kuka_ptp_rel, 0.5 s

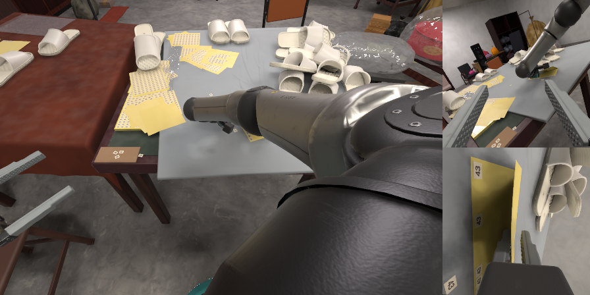R joints 53 28 -81 35 24 -97 41, 393 -487 24, -31 -85 -43, -15 -40 90, 13. L joints 22 44 -33 89 -40 59 -109, 413 58 205, 14 -99 0, -95 -13 -29, 80. Torso joints 227. Camera 67 -49 530, 47 -40 -79, -66 -76 0

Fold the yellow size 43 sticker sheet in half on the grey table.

R: PTP_REL {A1 -0.05, A2 -0.82, A3 -0.01, A4 -1.58, A5 -0.09, A6 0.78, A7 -0.17}
R: GRIP(0.0)
